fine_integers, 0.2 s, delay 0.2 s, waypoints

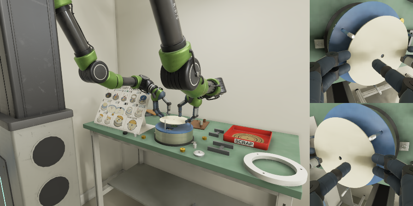R 585 -68 134, 0 44 -90, 0 -90 -44, 33, tips 0 -26 145, 12 25 147, -12 25 147. L 586 57 134, 1 -43 -90, 0 -90 43, 34, tips 0 26 146, 12 -25 147, -12 -25 147. Base. Camera -270 -506 409, 79 58 -20, 59 -80 -1
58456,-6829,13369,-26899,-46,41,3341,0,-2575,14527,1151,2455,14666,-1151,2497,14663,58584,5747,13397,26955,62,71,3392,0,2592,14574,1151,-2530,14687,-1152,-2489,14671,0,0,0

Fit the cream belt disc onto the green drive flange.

58514,-6653,13075,-26858,87,-67,1881,0,-2585,14603,1151,2244,14642,-1151,1118,14277,58606,5437,13109,26904,-119,-1,1862,0,2622,14534,1152,-1180,14327,-1152,-2097,14604,40,43,1
